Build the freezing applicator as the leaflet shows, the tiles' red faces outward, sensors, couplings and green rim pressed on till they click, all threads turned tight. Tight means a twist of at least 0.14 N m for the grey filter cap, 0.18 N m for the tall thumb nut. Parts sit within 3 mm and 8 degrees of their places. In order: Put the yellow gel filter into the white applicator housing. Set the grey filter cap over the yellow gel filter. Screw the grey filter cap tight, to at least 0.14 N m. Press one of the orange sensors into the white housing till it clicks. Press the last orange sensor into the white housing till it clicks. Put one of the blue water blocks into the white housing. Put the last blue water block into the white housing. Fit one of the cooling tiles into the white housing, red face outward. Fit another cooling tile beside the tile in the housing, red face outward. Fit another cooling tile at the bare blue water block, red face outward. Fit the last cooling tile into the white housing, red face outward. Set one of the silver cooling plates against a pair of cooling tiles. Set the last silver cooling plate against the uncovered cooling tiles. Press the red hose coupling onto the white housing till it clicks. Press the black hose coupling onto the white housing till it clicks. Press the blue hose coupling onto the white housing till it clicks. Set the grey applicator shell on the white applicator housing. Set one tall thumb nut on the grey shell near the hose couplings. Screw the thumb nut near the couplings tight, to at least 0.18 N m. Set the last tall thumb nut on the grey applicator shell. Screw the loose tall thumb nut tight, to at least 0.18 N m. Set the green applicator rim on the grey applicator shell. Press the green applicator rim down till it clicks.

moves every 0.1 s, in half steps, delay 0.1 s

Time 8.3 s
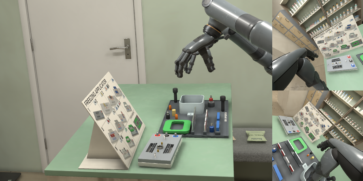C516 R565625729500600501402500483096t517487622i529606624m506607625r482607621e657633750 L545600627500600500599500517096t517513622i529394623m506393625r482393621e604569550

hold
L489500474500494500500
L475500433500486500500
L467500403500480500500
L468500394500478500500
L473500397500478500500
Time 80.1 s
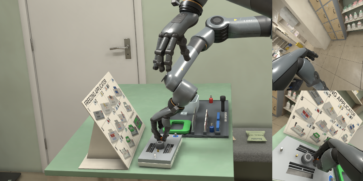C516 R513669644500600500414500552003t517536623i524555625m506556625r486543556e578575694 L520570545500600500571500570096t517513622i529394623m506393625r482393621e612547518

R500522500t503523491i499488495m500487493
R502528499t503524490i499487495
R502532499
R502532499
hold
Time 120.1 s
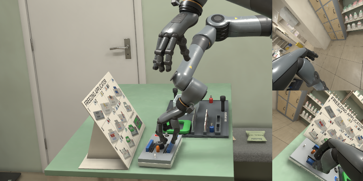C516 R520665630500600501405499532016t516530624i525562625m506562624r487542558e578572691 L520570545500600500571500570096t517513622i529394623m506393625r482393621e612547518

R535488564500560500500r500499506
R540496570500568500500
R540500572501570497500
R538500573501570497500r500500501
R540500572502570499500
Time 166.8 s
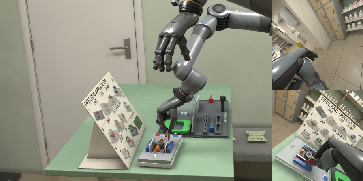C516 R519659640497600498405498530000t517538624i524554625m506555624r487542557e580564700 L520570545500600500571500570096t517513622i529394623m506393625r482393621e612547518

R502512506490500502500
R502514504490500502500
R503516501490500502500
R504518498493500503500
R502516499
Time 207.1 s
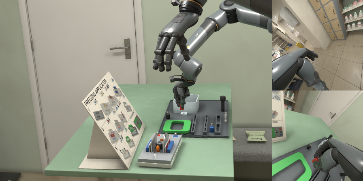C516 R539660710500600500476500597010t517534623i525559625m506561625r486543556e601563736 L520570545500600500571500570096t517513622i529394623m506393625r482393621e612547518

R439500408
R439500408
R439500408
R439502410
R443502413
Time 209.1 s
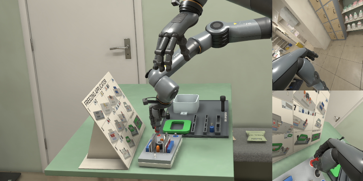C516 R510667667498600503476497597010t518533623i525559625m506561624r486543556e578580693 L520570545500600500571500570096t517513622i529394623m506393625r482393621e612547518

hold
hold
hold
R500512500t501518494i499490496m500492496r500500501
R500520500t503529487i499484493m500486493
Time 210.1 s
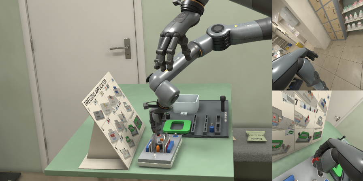C516 R509671667497600503476496597008t516535623i524557624m506560623r486543557e578583691 L521570545499600500571500570096t517513622i529394623m506393625r482393621e612547518

R503530501499500498500
hold
hold
R501514502
R501500502
R501496502
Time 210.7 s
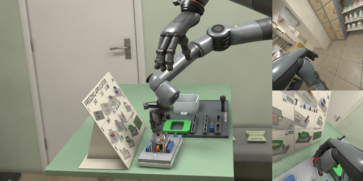C516 R509671667497600503476496597008t516535623i524557624m506561623r486543557e578583691 L521570545499600500571500570096t517513622i529394623m506393625r482393621e612547518

R503492501
hold
hold
R503496501t504527488i499486494m500488494
R501498502t501510497i500495498m500496498
Rt500499500i500501500m500501500
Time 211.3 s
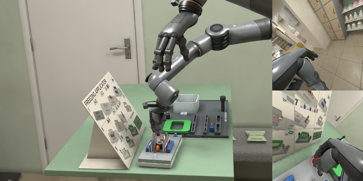C516 R510670667497600503476497597008t516534623i524557624m506561623r486543557e578583692 L520570545500600500571500570096t517513622i529394623m506393625r482393621e612547518

R503496501t500499500i500501500m500501500
R503478501t500499500i500502500m500501500
R501458502t500499500i500502500m500502500
R503448512t500495500i501506500m500506500r500499501
R510450529t500492500i501509500m500508500r500499505
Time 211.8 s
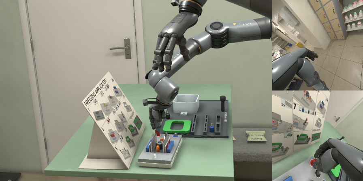C516 R509666668497600503476497597013t516532623i525560624m506563624r486543557e578580693 L520570545500600500571500570096t517513622i529394623m506393625r482393621e612547518

R515458559m500505501r500499505
R519472583499500498500r500499506
R522484597i500502500r500499505
R525490602r500499504
R526496600499502498500
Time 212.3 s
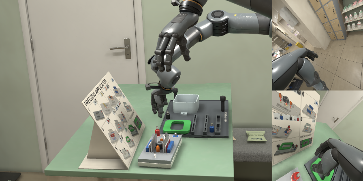C516 R514656684497600502476497597029t516524623i526570624m506570625r487541564e582570710 L520570545500600500571500570096t517513622i529394623m506393625r482393621e612547518

R526500600498502496500
R526502600
R523504599
R524510596
R523516592497500499500
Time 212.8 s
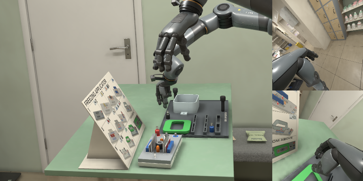C516 R520656711499600501476498597030t516524623i526570624m506570625r487540566e593566728 L520570545500600500571500570096t517513622i529394623m506393625r482393621e612547518

R520526576
R515532557
R507536534
R502532514
R502520504
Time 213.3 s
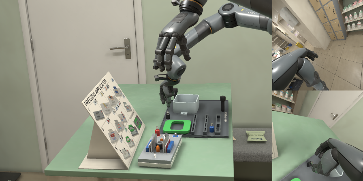C516 R525663729500600500476500597030t516524623i526570624m506570625r487540566e600568735 L521570545500600500571500570096t517513622i529394623m506393625r482393621e612547518

R502508499
hold
hold
hold
hold
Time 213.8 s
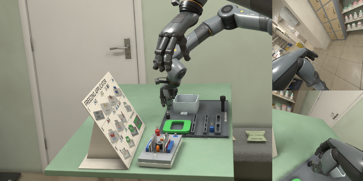C516 R525666730500600500476500597030t516524623i526570624m506570625r487540566e599570735 L520570545500600500571500570096t517513622i529394623m506393625r482393621e612547518

R498516501
R501530502
R501536502
R500534500e487514488
R500530500
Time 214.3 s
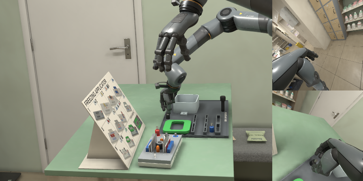C516 R525672730500600500476500597030t516524623i526570624m506570625r487540566e598572734 L520570545500600500571500570096t517513622i529394623m506393625r482393621e612547518

R501522497
R502512499
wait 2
Rt500502500i500498500m500497500
Rt500504500i500496500m500495500
Ri500496500m500495500
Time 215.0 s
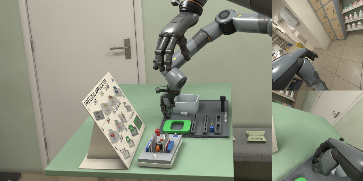C516 R525676730500600500476500597029t516524623i526570624m506569625r487540566e596575732 L520570545500600500571500570096t517513622i529394623m506393625r482393621e612547518

Rt500504500i500496500m500495500
Ri500496500m500495500
Rt500503500i500496500m500495500
Rt500503500i500495500m500495500
Rt500503500i500495500m500494500
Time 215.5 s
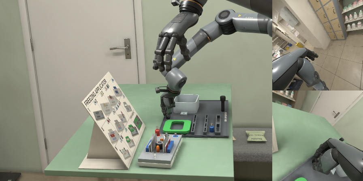C516 R525676730500600500476500597016t517529623i525563625m506561625r487540566e596574732 L520570545500600500571500570096t517513622i529394623m506393625r482393621e612547518

Rt500499500i500495500m500500499
Ri500495500
Rt501504499i500499499m500496498
Rt501511497i500498498m500493498r500500498
Ri500498499m500494499r500500497
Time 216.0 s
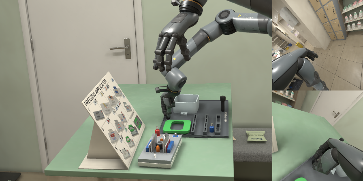C516 R525676730500600500476500597013t516529623i524558625m506559624r487540566e596574732 L520570545500600500571500570096t517513622i529394623m506393625r482393621e612547518

Rt501511497i500496499m500494498
Rt501511498r500500497
Rr500500497
Rm500493497r500500497
R501500502r500500497
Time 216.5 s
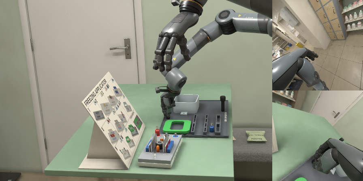C516 R525676730500600500476500597011t517531623i525559624m506558625r487540562e596574732 L520570545500600500571500570096t517513622i529394623m506393625r482393621e612547518

R501492502
R500480500r500501497
R498460490
R497442477
R497440450t500511497r500501499
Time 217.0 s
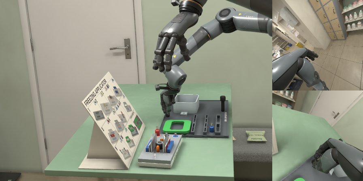C516 R525672729500600500476500597011t517531624i525559624m506558625r487541558e597572733 L520570545500600500571500570096t517513622i529394623m506393625r482393621e612547518

R494448422
R489466405t500513496i500495498m500492497r500502499
R487482399t501514495i500494498m500491496
R490492396t501515495
R490496396t500512496i500495498
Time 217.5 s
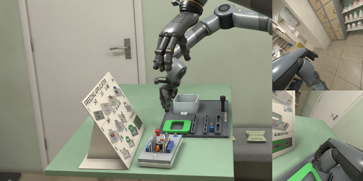C516 R523660709499600500476499597010t517532623i525558624m506558625r486543556e593568727 L520570545500600500571500570096t517513622i529394623m506393625r482393621e612547518

R491500400t500510498i500496499m500493497
R491500398t500511497m500492496
R491502400t501513496i500495498
R491504404t501514496i500494498m500491496
R492506417t501515495
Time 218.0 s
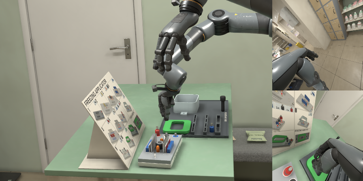C516 R520660681500600500476499597010t517531623i525558624m506558625r486543556e583572711 L520570545500600500571500570096t517513622i529394623m506393625r482393621e612547518

R493508431
R496514452m500490495
R499518470t500512497i500495499m500491496
R499512487t500510497i500496499m500492496
R498506496
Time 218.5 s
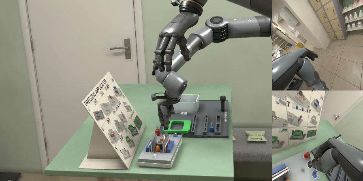C516 R519663665500600501476499597010t517532623i525558624m506558625r486543556e579576698 L520570545500600500571500570096t517513622i529394623m506393625r482393621e612547518

R500502500
Ri500497499m500493497
hold
hold
R499504503498500501500
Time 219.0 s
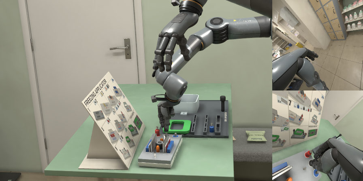C516 R519664664500600500476499597011t517531623i525558625m506558625r486543556e579577698 L520570545500600500571500570096t517513622i529394623m506393625r482393621e612547518

R500510504496500500500
R503516507
R503518507498500501500
hold
hold
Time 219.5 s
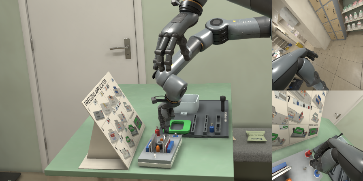C516 R519667666499600498476502597010t517531623i525558625m506558625r486543556e579578699 L520570545500600500571500570096t517513622i529394623m506393625r482393621e612547518

R502504499t500512497i500496499m500491496
hold
R500504500t501517495i500493498m500489495r500499501
R500512500t503528489i499488495m500484491
R500520500t504536484i499484493m500480489
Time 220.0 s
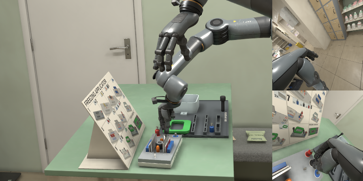C516 R519667666499600498476502597010t517531623i524558625m506557625r486543556e579578699 L521570545500600500571500570096t517513622i529394623m506393625r482393621e612547518

R500526500t504536483
R500528500
R500534500t504535483
R499538498t505535483i499484492m500482490
R502532499
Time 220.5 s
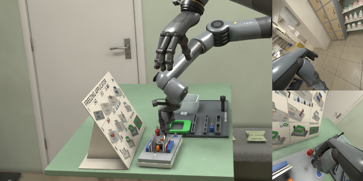C516 R519670665498600498476501597008t516532623i524557624m506557624r487542557e579581698 L521570545499600500571500570096t517513622i529394623m506393625r482393621e612547518

hold
hold
R500514500
R500500500
R501496502
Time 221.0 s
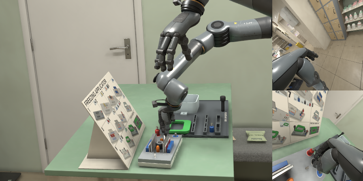C516 R519670665499600499476501597008t517533623i524557623m506558624r487542557e579581698 L521570545499600500571500570096t517513622i529394623m506393625r482393621e612547518

R501494502
R500492500t504531486i499485494m500482492r500501499
Rt503525490i499489496m500485494
R500494500t504528488i499487495m500484492
Rt504532486i499485494m500482491
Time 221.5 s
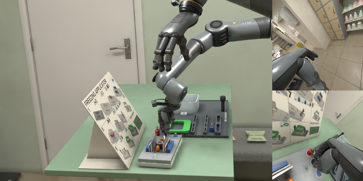C516 R519670665500600498476501597009t517533623i524558624m506558625r486543556e579580698 L520570545500600500571500570096t517513622i529394623m506393625r482393621e612547518

Rt503526490i499487495m500486493
R500498500t501509498i500496499m500495498
Rt500499500i500501500m500501500
Rt500499500i500502500
R500496500t500499500i500502500m500502500
R500480500t500499500i500502500m500502500
R505462502t500495500i501505500m500507500r500499502
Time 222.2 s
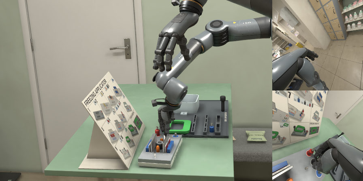C516 R519669665499600498476502597014t517530623i525560624m506560625r486543556e579580698 L520570545500600500571500570096t517513622i529394623m506393625r482393621e612547518

R525460507500502500500t500493500i501509500m500511499r500498506
R548468517500506500500m500508499r500497506
R576480527501512497500r500498506
R596490534501516497500r500499505
R606496537502516499500i500501500e525474555
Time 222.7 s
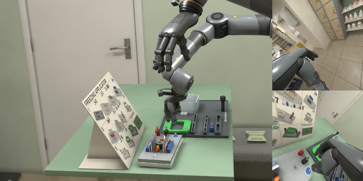C516 R528661669499600498481501598030t517523623i526569624m506570624r487540563e581573707 L520570545500600500571500570096t517513622i529394623m506393625r482393621e612547518

R608500538502516499500
R606504537503518497500r500500501
R602508538503516497500
R592512534501514497500t500501500
R576518527501512497500
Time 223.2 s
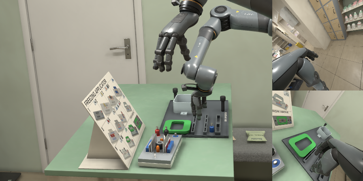C516 R556661679499600500495500600031t517523623i526570624m506570624r487540566e588568721 L520570545500600500571500570096t517513622i529394623m506393625r482393621e612547518

R553524517501510497500
R530528509
R512520504
R504510500
hold
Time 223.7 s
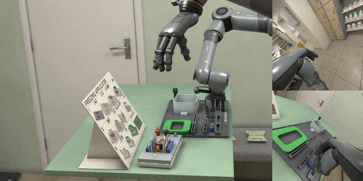C516 R568666683499600500502500600030t517524623i526570624m506570624r487540566e591570725 L520570545500600500571500570096t517513622i529394623m506393625r482393621e612547518

hold
hold
hold
R500516500
R498530501
R498536501
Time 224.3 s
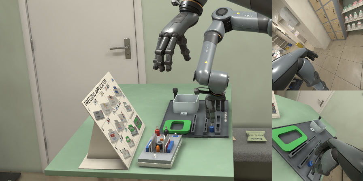C516 R569668683500600500502500600030t517524623i526570624m506570624r487540566e590571725 L520570545500600500571500570096t517513622i529394623m506393625r482393621e612547518

R500534500
R502528499
R501522502
hold
R500504500
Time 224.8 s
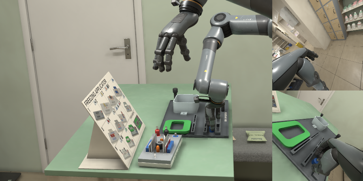C516 R568676683500600500502500600030t517524623i526570624m506570624r487540566e589576723 L520570545500600500571500570096t517513622i529394623m506393625r482393621e612547518

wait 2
Rt500502500i500498500m500498500
Rt500505500i500496500m500496500
Ri500496500m500496500
Rt500504500i500496500m500496500
Rt500503500i500496500m500496500
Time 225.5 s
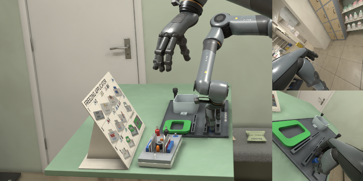C516 R568676683500600500502500600023t517528623i525567625m506567624r487540566e589577723 L520570545500600500571500570096t517513622i529394623m506393625r482393621e612547518

Rt500504500i500496500m500496500
Rt500504500i500495500m500496500
Rt500504500i500495500m500496500
Rt500499500i500495500m500495500
Rt500504499i500499499m500499499
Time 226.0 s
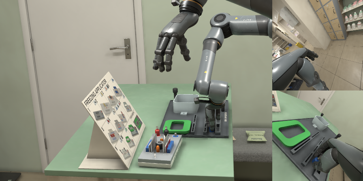C516 R568676683500600500502500600013t517531624i525561625m506561625r487540566e589577723 L520570545500600500571500570096t517513622i529394623m506393625r482393621e612547518

Rt501511497i500497499m500498499r500501498
Rt502517495i500495498m500496498r500500497
Rt502516495i499493498m500494497r500500497
Ri499491497m500492497r500500497
Rr500500497
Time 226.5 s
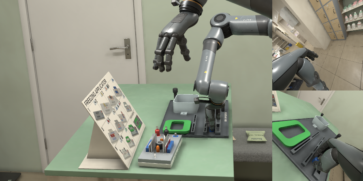C516 R568676683500600500502500600010t517534623i525561625m506561624r487540564e589577723 L520570545500600500571500570096t517513622i529394623m506393625r482393621e612547518

Rr500500497
Rr500500497
R500498500
R500488500r500501498
R500480500
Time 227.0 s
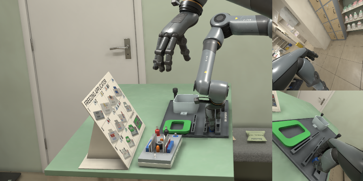C516 R568676683500600500502500600010t517534623i525560625m506560624r487540559e589577723 L520570545500600500571500570096t517513622i529394623m506393625r482393621e612547518

R502476499
R500472500t501515495r500501498
R487458495
R472446485
R448452474
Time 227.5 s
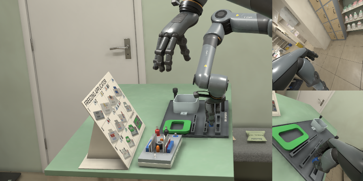C516 R567669683499600500502500600010t517534623i525560625m506560624r487542557e590572724 L520570545500600500571500570096t517513622i529394623m506393625r482393621e612547518

R424464462
R412478454
R407490452
R409498451
R413502456
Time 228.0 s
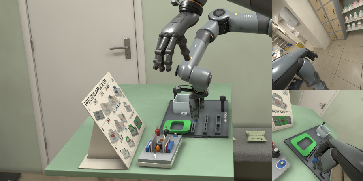C516 R548660672500600500502500600010t517534623i525560625m506560625r487542556e584571714 L520570545500600500571500570096t517513622i529394623m506393625r482393621e612547518

R424506462501500502500
R437510467
R456516477501498502500
R473520487
R490516496
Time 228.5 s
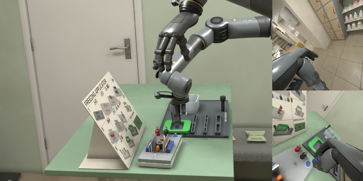C516 R529662663501600501502499600010t517534623i525560625m506560625r487542556e578577698 L520570545500600500571500570096t517513622i529394623m506393625r482393621e612547518

R497508499
hold
hold
hold
R502504499501500502500
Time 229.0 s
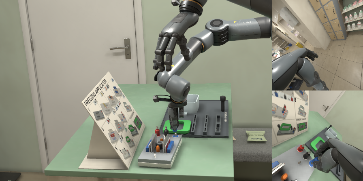C516 R528664662500600501502499600010t517534623i525560625m506560625r487542556e578579696 L520570545500600500571500570096t517513622i529394623m506393625r482393621e612547518

R503512501
R504518505501500502500
R504518505
R503512503
hold
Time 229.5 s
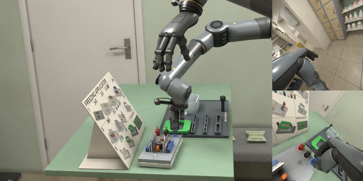C516 R528667662498600502502498600010t517534623i525560625m506560624r487542556e578580696 L520570545500600500571500570096t517513622i529394623m506393625r482393621e612547518

hold
hold
R501512502t502518494i499490497m500491496
R501520502t504529488i499484494m500485493r500500501
R500526500t505535483i498481492m500483491
